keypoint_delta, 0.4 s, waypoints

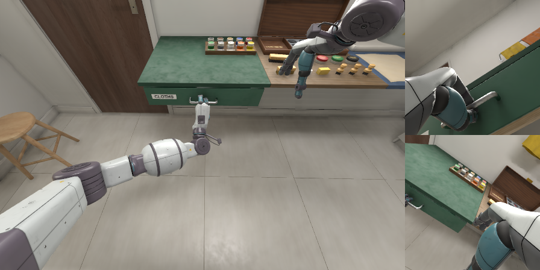R 313 299 477, 0 100 -2, 2 2 100, 119, tips 21 -13 152, 30 130 154, 6 130 154. L 8 511 628, 2 15 99, 1 99 -15, 0, tips 19 -51 152, 27 -62 154, 6 -59 152. Base. Camera 1222, 0 79 62, 100 0 0

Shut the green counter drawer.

R500501501t500501500i500500500m500500500 L500502515498500500498500500t505476490i501519491m501505497 B500500500
